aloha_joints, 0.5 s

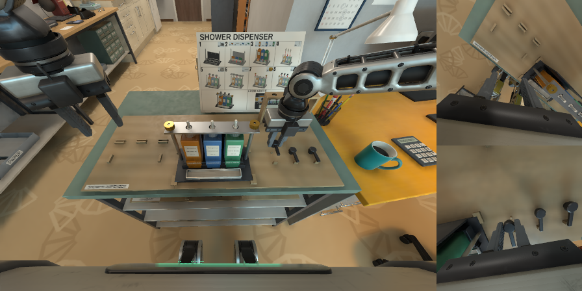R joints 107 43 -121 109 97 -68 60, 416 -185 67, 0 1 -100, 3 -100 -1, 23. L joints 95 64 -73 125 105 -107 -88, 338 245 221, 0 0 -100, 49 -87 0, 50. Torso joints 390. Base. Head 0 52. Camera 115 0 436, 62 0 -79, 0 -100 0
[1.662, 1.115, -1.269, 2.175, 1.827, -1.862, -1.531, 0.45, 1.872, 0.751, -2.113, 1.908, 1.686, -1.184, 1.048, 0.21, 0.390, 0.000, 0.000, 0.000, 0.001, 0.908]

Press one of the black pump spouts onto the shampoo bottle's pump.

[1.691, 1.119, -1.301, 2.174, 1.834, -1.850, -1.535, 0.45, 2.064, 0.597, -1.966, 1.804, 1.954, -1.386, 1.062, 0.10, 0.389, 0.000, 0.000, 0.000, 0.004, 0.907]
